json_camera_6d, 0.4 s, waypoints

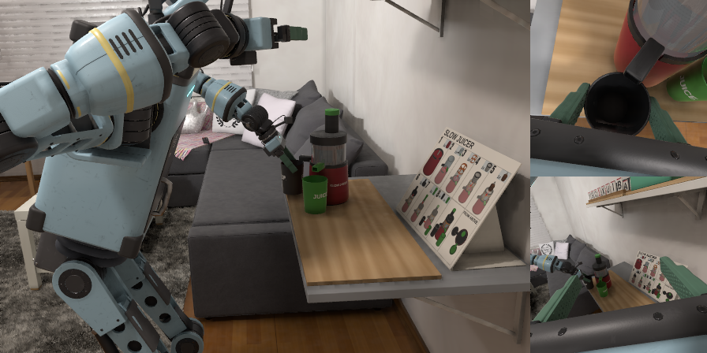R 11 -246 918, 52 -21 83, 85 4 -52, 110. L 98 -38 1783, 63 76 17, -9 30 -95, 77. Base. Camera 1356, -4 -95 -30
{"right": {"position": [0.011, -0.246, 0.918], "rotation": [-0.071, -0.977, -0.199, 0.854, 0.044, -0.519], "gripper": 0.110}, "left": {"position": [0.098, -0.038, 1.783], "rotation": [0.770, -0.584, -0.257, -0.093, 0.296, -0.951], "gripper": 0.077}, "base": [0.000, 0.000, 0.000]}

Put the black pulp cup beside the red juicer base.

{"right": {"position": [0.011, -0.245, 0.918], "rotation": [-0.069, -0.978, -0.199, 0.853, 0.046, -0.520], "gripper": 0.110}, "left": {"position": [0.105, -0.037, 1.779], "rotation": [0.768, -0.583, -0.263, -0.097, 0.300, -0.949], "gripper": 0.066}, "base": [0.000, 0.000, 0.000]}
